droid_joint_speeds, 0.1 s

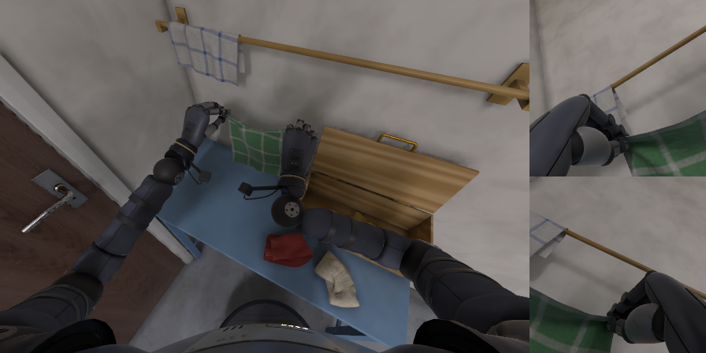R joints 33 24 -67 117 -68 -81 81, 550 -73 374, 95 -14 -27, 26 -10 96, 0, tips 14 40 125, 20 52 126, 3 51 126, -12 47 121, -28 49 109. L joints 19 31 -26 105 32 5 9, 622 116 374, 80 -53 -26, -25 10 -96, 0, tips 16 -44 125, 22 -54 127, 4 -47 126, -13 -47 122, -28 -49 109. Torso joints 775. Base. Head 0 52. Camera 125 0 719, 61 0 -79, 0 -100 0

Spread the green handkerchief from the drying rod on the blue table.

[0.07, -0.17, 0.13, -0.19, 0.42, 0.13, -0.08, 1.00, 0.000, 0.000, 0.000, 0.000, 0.000, 0.000, 0.000, 0.000, 0.000, 0.000, 0.000, 0.000, 0.000, 0.000, 0.000, 0.13, 0.12, 0.04, -0.05, 0.12, -0.44, 0.11, 1.00, 0.000, 0.000, 0.000, 0.000, 0.000, 0.000, 0.000, 0.000, 0.000, 0.000, 0.000, 0.000, 0.000, 0.000, 0.000, 0.000, 0.000, 0.000, 0.00, 0.00, 0.00]
